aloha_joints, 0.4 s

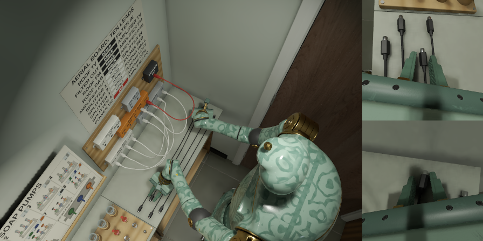R joints 20 6 -9 68 -10 -88 108, 498 -384 16, 26 -65 -71, -92 -38 1, 28. L joints 36 -7 -44 46 15 -115 155, 488 170 17, 19 68 -71, 97 -26 1, 25. Torso joints 397. Base. Camera 191 357 1593, 22 -36 -91, -87 -49 -2
[0.631, -0.118, -0.773, 0.810, 0.262, -2.008, 2.701, 0.23, 0.355, 0.110, -0.149, 1.195, -0.183, -1.535, 1.883, 0.26, 0.397, 0.000, 0.000, 0.000]

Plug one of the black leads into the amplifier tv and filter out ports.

[0.636, -0.122, -0.781, 0.787, 0.256, -1.988, 2.703, 0.00, 0.356, 0.110, -0.152, 1.184, -0.189, -1.525, 1.889, 0.00, 0.397, 0.000, 0.000, 0.000]
